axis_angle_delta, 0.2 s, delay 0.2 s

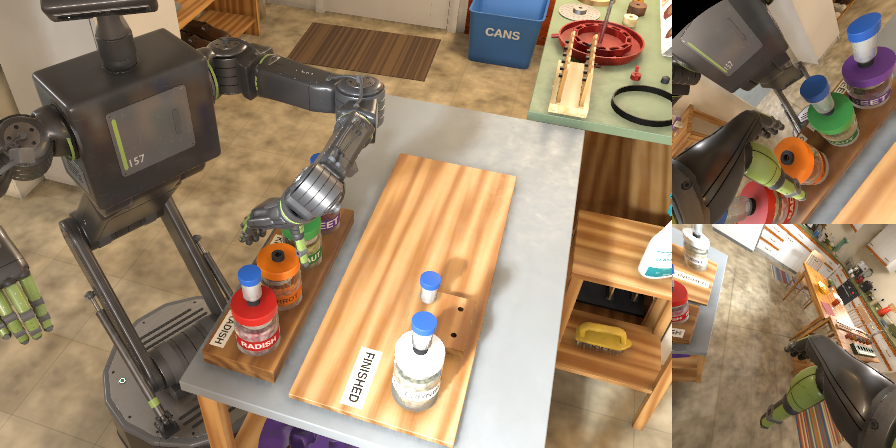R 359 -352 280, 0 0 -100, 100 0 0, 96, tips 15 -12 123, 21 106 124, 4 106 125, -13 107 122, -28 104 102. L 407 61 161, 0 0 -100, 99 16 0, 95, tips 15 8 124, 21 -101 125, 4 -102 125, -13 -102 122, -28 -101 104. Base. Camera 1112 -414 991, -56 48 -68, 65 76 0

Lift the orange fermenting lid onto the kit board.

right position: 0.0 0.0 0.0
left position: 0.0 0.0 -2.5; rotation: 0.07 -0.54 0.84 0.1; gripper: 9.4; thumb: 0.0 0.0 0.0; middle: 0.0 0.0 0.1; ring: 0.0 0.0 0.0; little: 0.0 0.0 0.0
base: 0.0 0.0 0.0
